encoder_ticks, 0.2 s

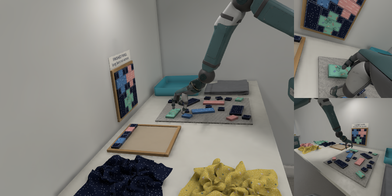R joints 40 47 109 -23 22, 535 -367 56, 29 5 -96, 53 -84 12, 37, tips 15 11 124, 15 83 126, 6 44 74. Torso joints 664. Base. Camera 685 837 518, 0 -95 -30, -99 3 -10
2506,2588,3293,1786,2295,37,15,11,124,15,83,126,6,44,74,664,0,0,2048

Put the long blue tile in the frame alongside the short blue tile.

2555,2565,3360,1747,2361,38,15,11,124,15,83,126,6,44,74,664,0,0,2048
